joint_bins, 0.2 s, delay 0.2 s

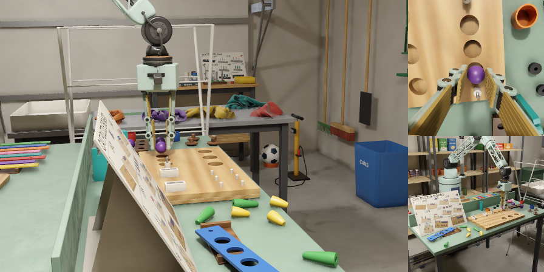R joints -4 55 84 1 41 -72, 928 66 76, 0 1 -100, -97 26 0, 36. Torso joints 228. Base. Camera 782 -1412 396, 18 96 -20, 98 -19 -2

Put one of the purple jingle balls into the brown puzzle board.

127 129 127 125 127 133 1 128 128 128 128
